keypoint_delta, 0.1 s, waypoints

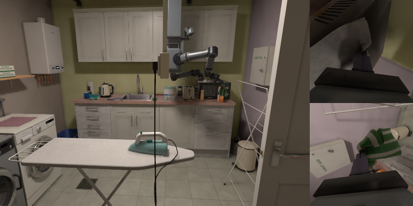R 782 242 2089, 87 48 8, -48 88 -4, 2. L 753 298 2808, 57 63 54, 45 -78 44, 3. Base. Camera 1497, 0 23 97, 100 0 0

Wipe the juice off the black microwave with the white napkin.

R499500501503496499498504499 L591500506501496503497503499 B500500500
